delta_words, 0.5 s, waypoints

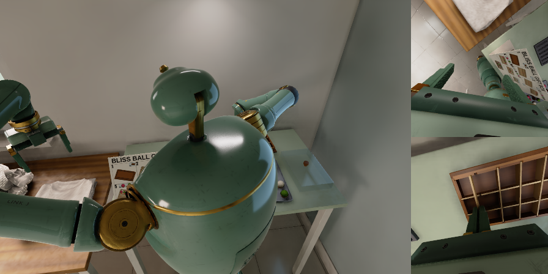R 165 818 1047, 0 100 0, 99 0 15, 2. L -502 457 516, 0 100 0, 69 0 72, 110. Base. Camera 891, -2 61 79, 100 3 0

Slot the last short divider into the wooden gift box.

R right 8 down 10 away 2 tipaway 0 close 2 L left 1 B500500500
